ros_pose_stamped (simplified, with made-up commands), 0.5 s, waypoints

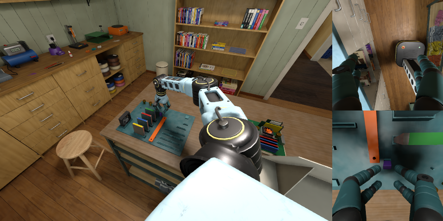R 479 -559 66, 0 0 -100, 98 19 0, 25, tips 19 -21 131, 19 21 131, -19 21 131, -19 -21 131. L 300 357 230, 0 0 -100, 0 -100 0, 112, tips 19 66 131, 19 -66 131, -19 -66 131, -19 66 131. Base. Head -55 44. Camera 100 -68 660, 41 -59 -70, -82 -57 0
right_pose: {position: {x: 0.4794, y: -0.5593, z: 0.0664}, orientation: {x: -0.637, y: -0.771, z: 0.003, w: 0.000}}
right_gripper: {position: 0.0254}
right_thumb: {thumb_x: 0.0186, thumb_y: -0.0206, thumb_z: 0.1308}
right_index: {index_x: 0.0186, index_y: 0.0211, index_z: 0.1310}
right_middle: {middle_x: -0.0186, middle_y: 0.0205, middle_z: 0.1306}
right_ring: {ring_x: -0.0186, ring_y: -0.0205, ring_z: 0.1312}
left_pose: {position: {x: 0.2998, y: 0.3571, z: 0.2304}, orientation: {x: -1.000, y: 0.000, z: -0.001, w: 0.001}}
left_gripper: {position: 0.1117}
left_thumb: {thumb_x: 0.0186, thumb_y: 0.0661, thumb_z: 0.1310}
left_index: {index_x: 0.0186, index_y: -0.0661, index_z: 0.1310}
left_middle: {middle_x: -0.0186, middle_y: -0.0661, middle_z: 0.1310}
left_ring: {ring_x: -0.0186, ring_y: 0.0661, ring_z: 0.1310}
base: {forward: 0.0000, left: 0.0000, turn_left: 0.000}
head: {pan: -0.958, tilt: 0.769}

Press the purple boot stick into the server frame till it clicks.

right_pose: {position: {x: 0.4800, y: -0.5592, z: 0.0565}, orientation: {x: -0.637, y: -0.771, z: 0.003, w: -0.001}}
right_gripper: {position: 0.0171}
right_thumb: {thumb_x: 0.0186, thumb_y: -0.0166, thumb_z: 0.1308}
right_index: {index_x: 0.0186, index_y: 0.0161, index_z: 0.1310}
right_middle: {middle_x: -0.0186, middle_y: 0.0165, middle_z: 0.1306}
right_ring: {ring_x: -0.0186, ring_y: -0.0155, ring_z: 0.1312}
left_pose: {position: {x: 0.2999, y: 0.3572, z: 0.2303}, orientation: {x: -1.000, y: 0.000, z: -0.001, w: 0.001}}
base: {forward: -0.0002, left: -0.0001, turn_left: 0.000}
